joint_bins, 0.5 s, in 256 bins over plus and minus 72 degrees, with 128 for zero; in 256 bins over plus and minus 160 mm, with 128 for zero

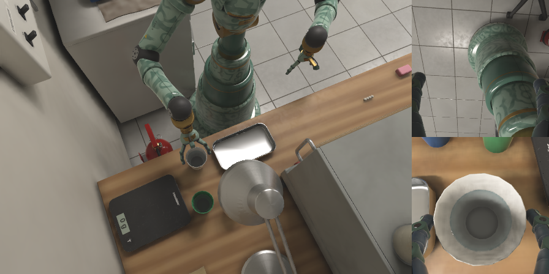R joints 5 44 3 108 37 -69 103, 423 -334 71, 64 -2 -77, -3 -100 0, 74, tips 0 -43 98, 0 42 98. L joints 9 39 -31 132 39 -111 140, 249 151 17, 0 0 -100, 0 -100 0, 83, tips 0 50 96, 0 -49 97. Torso joints 453. Camera 663 -399 941, -31 13 -94, 40 92 -1

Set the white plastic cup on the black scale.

128 127 127 126 127 130 127 193 128 133 129 128 122 129 128 128 128 128 128 128 128 255 128 128 128 128 128 128 128
